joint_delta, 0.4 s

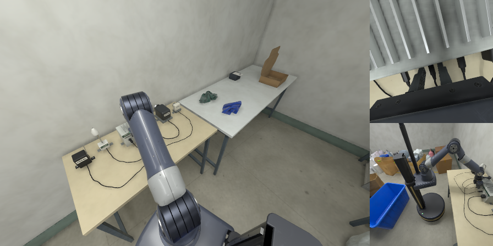R joints 28 61 66 5 39 -17, 603 -278 66, 24 -6 -97, -26 -97 0, 30. Torso joints 550. Base. Camera -14 82 782, 39 -62 -68, -84 -54 0

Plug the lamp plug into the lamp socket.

R502476511499512500500
